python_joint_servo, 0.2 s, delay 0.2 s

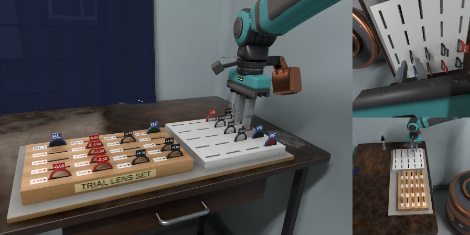R joints 12 -2 114 0 68 77, 601 -114 93, 0 1 -100, 100 1 0, 22. Camera 68 317 338, 85 -39 -35, -40 -92 4
arm.servo_j([0.211, -0.033, 1.995, 0.006, 1.179, 1.345])
arm.gripper.move(0.022)

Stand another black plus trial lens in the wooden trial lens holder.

arm.servo_j([0.212, -0.029, 2.005, 0.001, 1.162, 1.346])
